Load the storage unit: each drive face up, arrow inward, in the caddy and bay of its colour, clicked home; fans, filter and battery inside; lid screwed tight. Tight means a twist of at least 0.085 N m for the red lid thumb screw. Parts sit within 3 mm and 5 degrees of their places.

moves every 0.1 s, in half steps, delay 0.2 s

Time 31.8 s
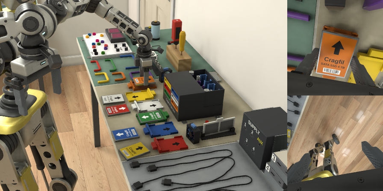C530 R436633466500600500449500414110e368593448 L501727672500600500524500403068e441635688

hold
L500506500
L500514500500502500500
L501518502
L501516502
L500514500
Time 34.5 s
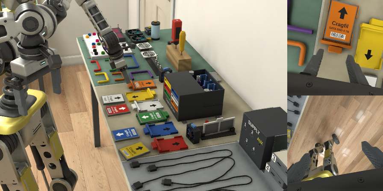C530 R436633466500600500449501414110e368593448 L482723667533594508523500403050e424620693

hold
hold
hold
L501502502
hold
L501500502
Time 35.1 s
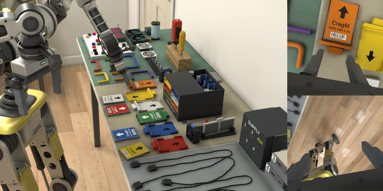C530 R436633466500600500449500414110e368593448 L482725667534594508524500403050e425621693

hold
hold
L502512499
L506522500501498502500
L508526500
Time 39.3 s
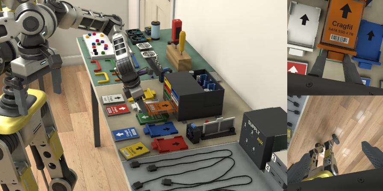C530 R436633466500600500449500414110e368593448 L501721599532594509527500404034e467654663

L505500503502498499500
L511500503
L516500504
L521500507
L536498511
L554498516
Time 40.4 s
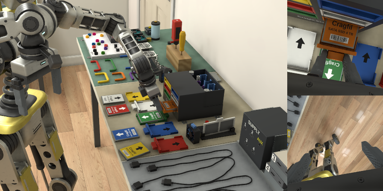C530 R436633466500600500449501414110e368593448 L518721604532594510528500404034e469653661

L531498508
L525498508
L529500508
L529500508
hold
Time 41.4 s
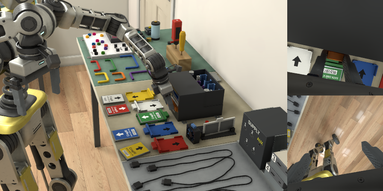C530 R435633466501600500449501414110e368593448 L528721607530595509527501404034e471652658

hold
hold
L496500499
hold
L496500499501500498514
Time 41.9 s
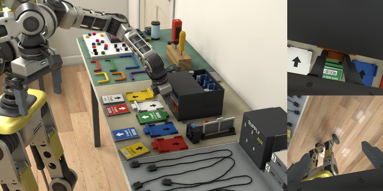C530 R436633466500600500449500414110e368593448 L528721607532594510527500404034e471652659

hold
hold
L498502501500498500500
L496500499
L480496495
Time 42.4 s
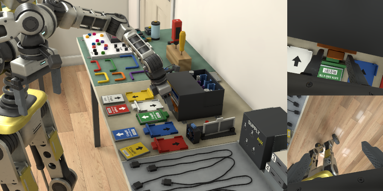C530 R436633466500600500449500414110e368593448 L528721607533594510527501404048e471652659

L460492492500500500503
L435492499499502504500
L417492515498502509508
L412496535497502511500
L414500549496502516513
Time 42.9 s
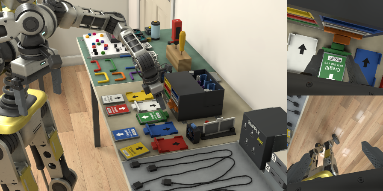C530 R436633466500600500449501414110e368593448 L517719606531595509527501404048e468651662

L416502555497500518500
L418500556496500516506
L418500556496502516500
L416502557497502518505
L416502557495502518500
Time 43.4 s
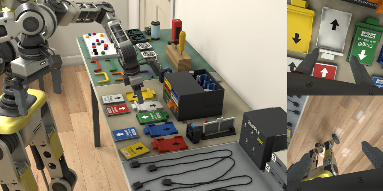C530 R436633466500600500449501414110e368593448 L494719620518598506526501403067e456645678

L418502556494502516505
L421508553496502516500
L429518549498502515500
L451530532499502511500
L477538515
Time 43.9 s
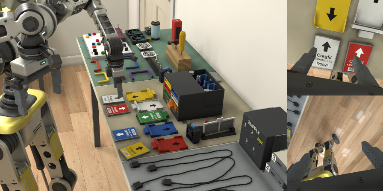C530 R436633466500600500449501414110e368593448 L471720635503600501524501403077e439633689

L493526504
L501510502
hold
L500500500
L500500500
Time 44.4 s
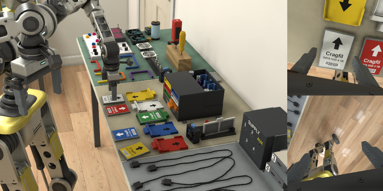C530 R436633466500600500449501414110e368593448 L467726638500600501523501403077e437632690

L500510500498500501500
L500522500
L499526498498500501500
L501522498
L500514500
L500510500
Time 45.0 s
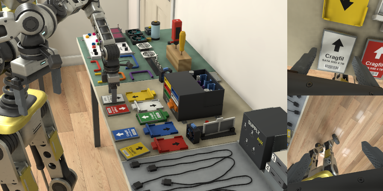C530 R436633466500600500449501414110e368593448 L467730638500600500523500403077e438634690

hold
hold
L500500500500500500479
hold
hold
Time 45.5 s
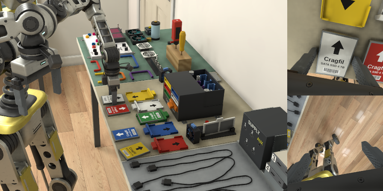C530 R436633466500600500449501414110e368593448 L467733638500600500523500403077e439635689

hold
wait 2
L500478500
L504456499
L527444492500498500500
L553446483
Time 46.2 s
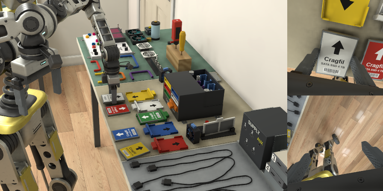C530 R436633466500600500449500414110e368593448 L467729638500600500523500403068e438634689

L578466474500498500500
L593488470500498500500
L601500468500498500500e566540461
L603502467500498500500e567534456
L599504468500498500500e564530453
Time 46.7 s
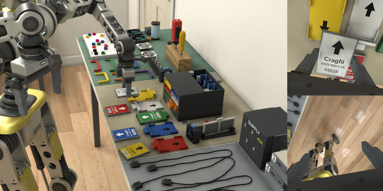C530 R436633466500600500449500414110e368593448 L485720632499600499525500403068e444637687

L590510473
L559524481499498498500
L528534490
L508526498
hold
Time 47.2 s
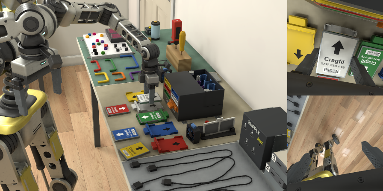C530 R436633466500600500449501414110e368593448 L507724625499600499527499404068e459645675

hold
hold
L501510502502500499500
L501518502
L498518501
L498514501
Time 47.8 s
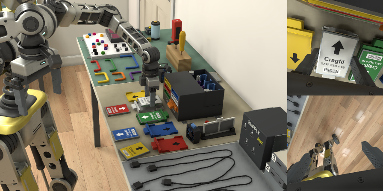C530 R436633466500600500449501414110e368593448 L507727625500600500527500404068e460647673

L500514500
L500514500
hold
L500502500
hold
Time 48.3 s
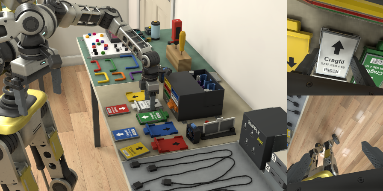C530 R436633466500600500449500414110e368593448 L507732625500600500527500404068e461649672

hold
L500500500500500500510
L500500500500500500506
hold
hold
L500492500
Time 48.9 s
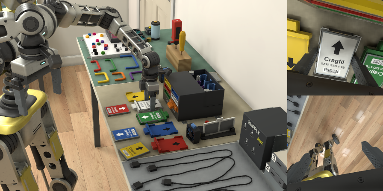C530 R436633466500600500449501414110e368593448 L507732625500600500527500404074e461649672

L500476500
L504458491
L510444475
L516448454500500500505
L522470431
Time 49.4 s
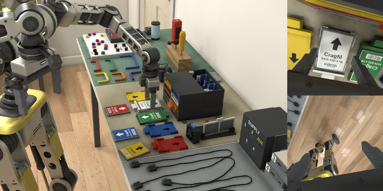C530 R436633466500600500449501414110e368593448 L508726624500600500527500404074e460647673

L528492422500500500504
L527510424
L519522443
L510532468
L503528489
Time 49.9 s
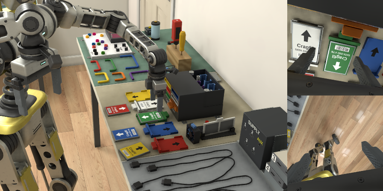C530 R436633466500600500449500414110e368593448 L514721605500600500527500404083e470650662

L499514498
hold
L500500500
hold
L501508502
L501518502
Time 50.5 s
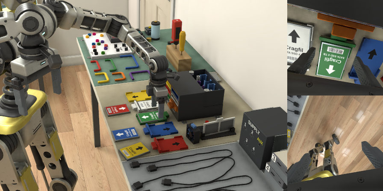C530 R436633466500600500449500414110e368593448 L515726603500600500527500404083e471653658

L500526500
L500526500
L500522500
L500514500
hold
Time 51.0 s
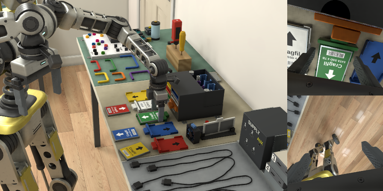C530 R436633466500600500449501414110e368593448 L515731603500600500527500404083e471654656

L500502500
L500500500502500499479
hold
hold
hold
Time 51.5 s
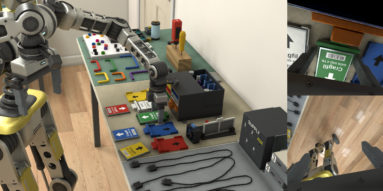C530 R436633466500600500449501414110e368593448 L515733603500600501527501404074e471655656

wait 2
L500478500500496500500
L498460501500490500500
L491464507498464501500
L482480511500436500500
L478492512500422500500
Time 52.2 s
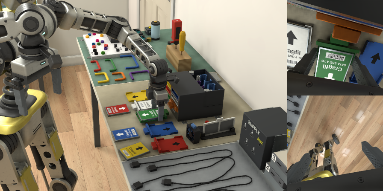C530 R436633466500600500449501414110e368593448 L515728603500600501530500405074e471654657

L478494512500418500500
L477496513500418500500
L477496515500418500500
L479496514501418502500
L481496514498418501500
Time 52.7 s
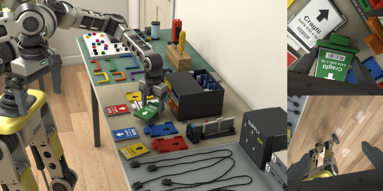C530 R436633466500600500449501414110e368593448 L509725606500600500584500446074e467654663

L481496514500418500500
L481496516500418500500
L481496516500418500500
L484496517500418500500
L486496518501418502500
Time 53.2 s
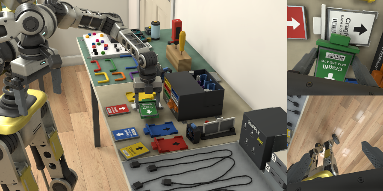C530 R436633466500600500449501414110e368593448 L504724610500600500598500520074e463654668

L489494520500418500500e486492516
L489494520500418500500e484488519
L489496522500418500500
L492496523500418500500
L494494524500418500500
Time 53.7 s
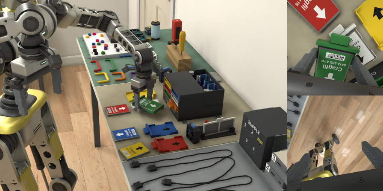C530 R436633466500600500449500414110e368593448 L500723616500600500556500583074e459653672

L499494525500420500500
L505496526500424500500
L522496521500448500500
L536498517500476500500
L527498509
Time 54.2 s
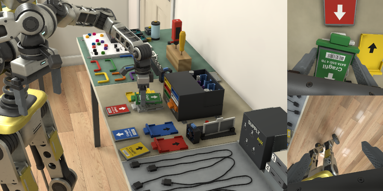C530 R436633466500600500449501414110e368593448 L499722622500600499484501599074e454651676

L509498504502498499500
hold
hold
L506500500
L513500503499502498500
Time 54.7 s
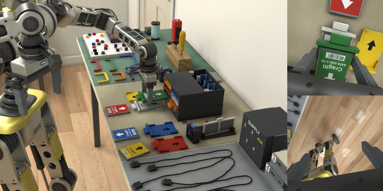C530 R436633466500600500449501414110e368593448 L504722625500600500473500596074e455652675

L518500505
L525500508
L541500512
L556500515
L558500515
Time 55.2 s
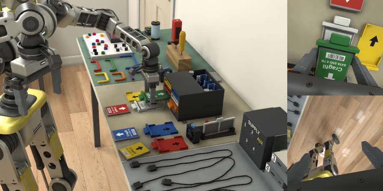C530 R436633466500600500449501414110e368593448 L508722626500600500474500596074e457652674

L549500513
L527500509
hold
hold
hold
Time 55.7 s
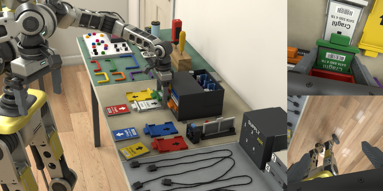C530 R436633466500600500449500414110e368593448 L521722629500600500474500596074e462654669

L500500500500500500515
hold
hold
hold
L496500499501500498500
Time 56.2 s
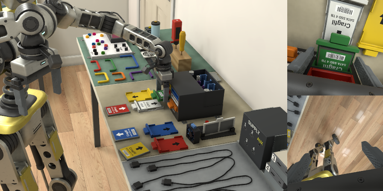C530 R436633466500600500449501414110e368593448 L521722629501600500474500596089e462654669

L491500496504500491500
L484498496505498482500
L476496494507500473500
L471498492509500466500
L469498492509500464500
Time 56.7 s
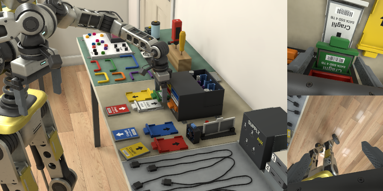C530 R436633466500600500449501414110e368593448 L519722629508600502473500596089e459653671

L473496493508500471500
L479496493506500478500
L488500495503500487500
hold
L500500500
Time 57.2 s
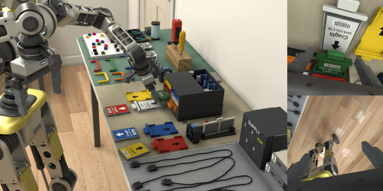C530 R436633466500600500449501414110e368593448 L512721626535593510473500596089e452651678

hold
L500500500502500499460
L500500500502500499460
L500500500500500500460
L500500500498500501474
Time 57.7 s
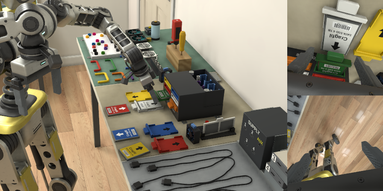C530 R436633466500600500449500414110e368593448 L511721626537592510473500596075e451652678

hold
L500500500
L509500504
L527500507
L543500511
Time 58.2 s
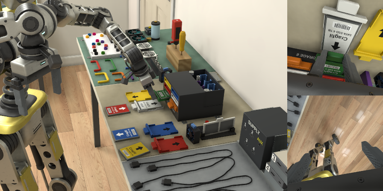C530 R436633466500600500449501414110e368593448 L511721626537592510473500596034e451651678

L545500512
L540502510
L534500509
L527502507
L527502507
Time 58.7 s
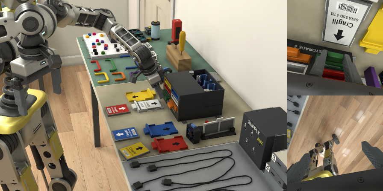C530 R436633466500600500449501414110e368593448 L520721629537593510473500596034e454652676

L530502510
L530502510502500493500
hold
hold
L521502507
L511502503
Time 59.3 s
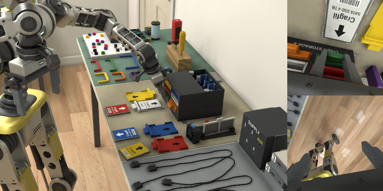C530 R435633466501600501449501414110e368593448 L522721629534593509474500596034e455653675

L504502501e499494504
L498502499
L495502497
hold
hold
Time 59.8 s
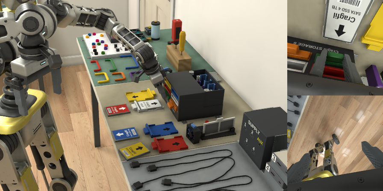C530 R436633466500600500449500414110e368593448 L522721629537592510473500596034e455652676

L495502497500500500514
hold
hold
hold
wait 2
L498500501
